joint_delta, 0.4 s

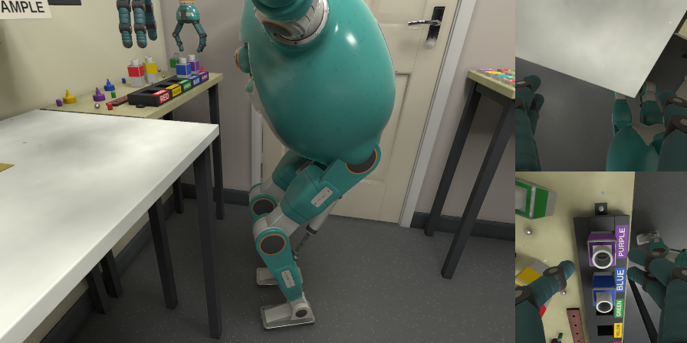R joints 120 125 -84 127 -72 90 45, 343 -430 928, 0 0 -100, -96 30 0, 59, tips 0 -39 146, 12 37 147, -12 37 147. L joints 140 94 -79 129 -57 98 -22, 357 240 1015, 0 0 -100, 0 -100 0, 126, tips 0 75 145, 12 -74 147, -12 -74 147. Torso joints 364. Base. Camera 210 879 1056, -9 -88 -46, -100 10 1

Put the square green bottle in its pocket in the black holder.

R477469489389487497141501t500500500i500500500m500500500 B500500500
